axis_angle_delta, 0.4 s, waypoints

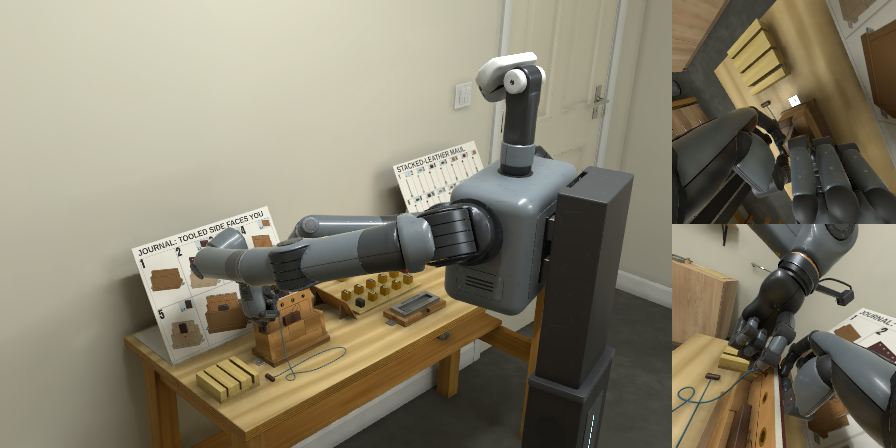R 625 97 115, -12 39 -91, 49 82 28, 0, tips 17 39 107, 24 52 109, 6 44 65, -13 41 58. L 580 101 125, -25 -79 -56, 30 -61 73, 0, tips 17 -38 107, 24 -52 110, 6 -44 64, -14 -42 57. Base. Camera -459 1385 1058, 51 -76 -39, -83 -56 1

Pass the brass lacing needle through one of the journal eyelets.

right position: 0.0 0.0 0.0; thumb: 0.1 0.3 -0.1; index: 0.0 -0.4 -0.3; middle: 0.0 0.0 0.1; ring: 0.0 0.1 0.0
left position: 0.0 0.0 0.0; gripper: 0.5; thumb: 0.0 0.6 0.0; index: 0.1 -1.0 0.0; middle: 0.0 0.0 0.6; ring: 0.0 0.1 0.5
base: 0.0 0.0 0.0
